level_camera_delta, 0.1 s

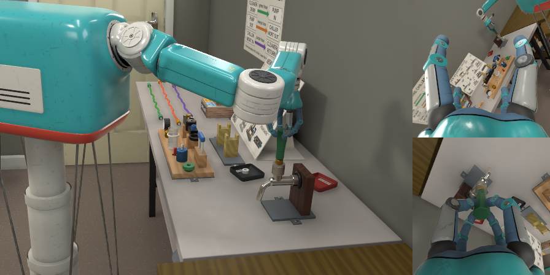R 231 429 1186, 0 100 1, -12 -1 99, 24, tips 0 -19 122, 19 0 123, 0 19 123, -19 0 123. L -472 261 1627, 90 7 -44, -44 4 -90, 126, tips 0 73 123, 73 0 123, 0 -73 123, -73 0 123. Base. Camera 1561, 2 36 93, 100 -5 0

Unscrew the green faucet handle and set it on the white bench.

R499499500500454499485t500515492i478500487m500478488r521500488 L500500500 B500500500
